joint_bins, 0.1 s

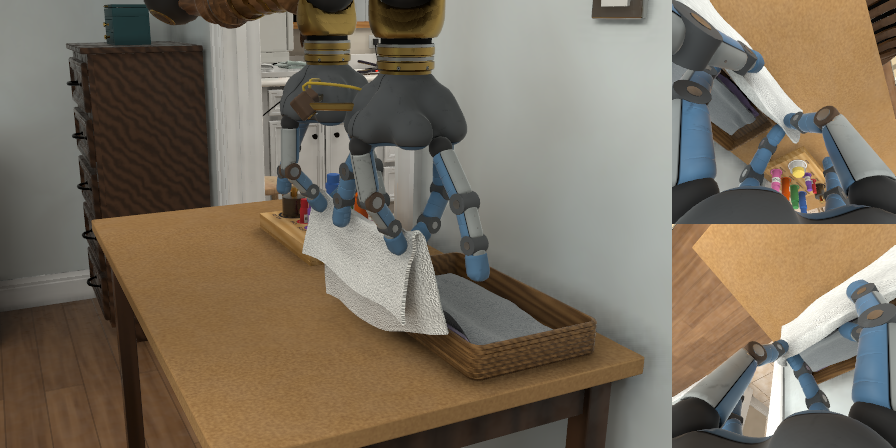R joints 66 68 -108 117 63 -85 45, 552 -289 170, 0 0 -100, 98 18 0, 3, tips 0 -4 178, 115 0 177, 0 18 178, -116 0 177. L joints 18 58 -92 100 58 -94 92, 554 -85 167, 0 0 -100, -98 -18 0, 3, tips 0 13 175, 116 0 177, 0 -10 173, -115 0 177. Torso joints 508. Base. Camera 162 -975 408, 40 88 -27, 91 -41 0

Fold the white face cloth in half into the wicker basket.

126 127 128 125 128 129 127 0 128 128 128 128 128 128 128 128 128 128 128 128 128 128 128 125 128 129 126 0 128 128 128 128 128 128 128 128 128 128 128 128 128 128 128 128
